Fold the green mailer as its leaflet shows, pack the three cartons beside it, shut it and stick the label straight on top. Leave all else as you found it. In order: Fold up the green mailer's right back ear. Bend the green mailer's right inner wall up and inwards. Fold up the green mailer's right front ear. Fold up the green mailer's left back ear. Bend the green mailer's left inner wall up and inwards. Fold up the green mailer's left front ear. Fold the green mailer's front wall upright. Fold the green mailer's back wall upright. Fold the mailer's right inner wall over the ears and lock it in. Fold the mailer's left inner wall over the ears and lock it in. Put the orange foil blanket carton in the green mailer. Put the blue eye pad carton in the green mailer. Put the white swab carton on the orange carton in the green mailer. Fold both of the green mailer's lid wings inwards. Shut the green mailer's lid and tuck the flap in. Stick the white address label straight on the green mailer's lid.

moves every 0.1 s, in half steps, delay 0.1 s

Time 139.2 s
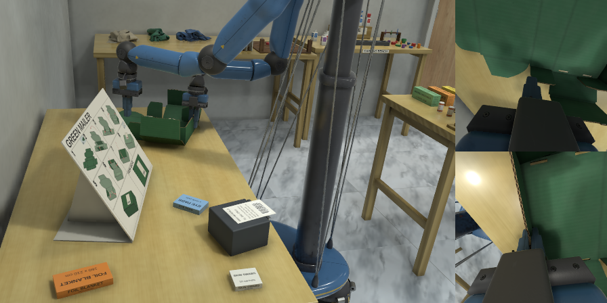C524 R476659661497598479401500515007e555597694 L415641636497600501599503485000e494578609

L486578501
L502568499
L506546498
L504518499
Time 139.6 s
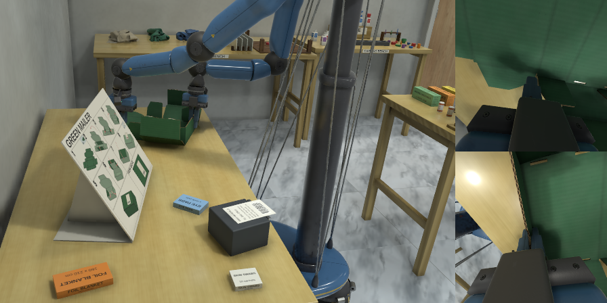C524 R476659661497598479401500515007e555597694 L412657637498600501599503485000e484568612

hold
hold
L500502500
L505502496
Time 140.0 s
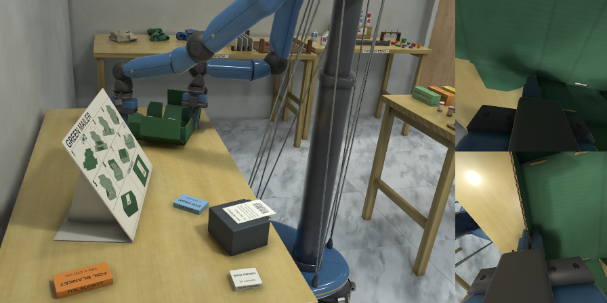C524 R476659661497598479401500515007e555597694 L412658637497600501599503485000e484568612

L509500492498500501500
L511492494
L512482498500500503500
L516474497
